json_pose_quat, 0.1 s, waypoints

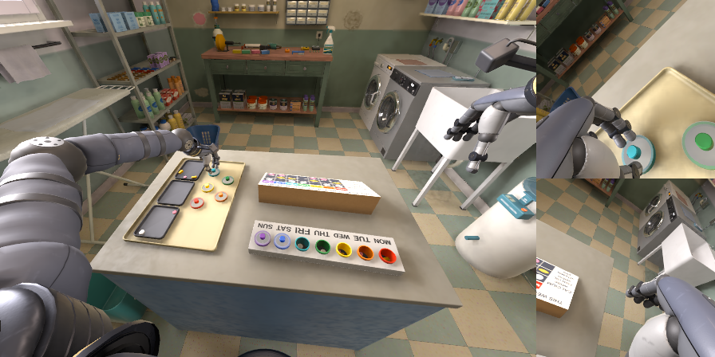R 568 -222 339, 0 0 -100, 100 0 0, 96, tips 15 -12 123, 21 106 124, 4 106 125, -13 107 122, -28 104 102. L 655 469 31, 0 0 -100, -100 -7 0, 24, tips 15 -27 125, 24 -66 125, 6 -66 125, -10 -40 66, -22 -40 59. Base. Head 20 42. Camera 129 29 557, 70 25 -67, 34 -94 0
{"right": {"position": [0.568, -0.222, 0.339], "rotation": [0.000, -0.707, -0.707, 0.000], "gripper": 0.096, "thumb": [0.015, -0.012, 0.123], "index": [0.021, 0.106, 0.124], "middle": [0.004, 0.106, 0.125], "ring": [-0.013, 0.107, 0.122], "little": [-0.028, 0.104, 0.102]}, "left": {"position": [0.655, 0.469, 0.031], "rotation": [0.001, 0.731, -0.683, 0.000], "gripper": 0.024, "thumb": [0.015, -0.027, 0.125], "index": [0.024, -0.066, 0.125], "middle": [0.006, -0.066, 0.125], "ring": [-0.010, -0.040, 0.066], "little": [-0.022, -0.040, 0.059]}, "base": [0.000, 0.000, 0.000], "head": [0.347, 0.736]}

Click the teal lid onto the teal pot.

{"left": {"position": [0.656, 0.469, 0.027], "rotation": [0.001, 0.731, -0.683, 0.001], "gripper": 0.023, "index": [0.024, -0.065, 0.125], "little": [-0.021, -0.040, 0.058]}, "base": [-0.001, 0.000, -0.001], "head": [0.338, 0.736]}
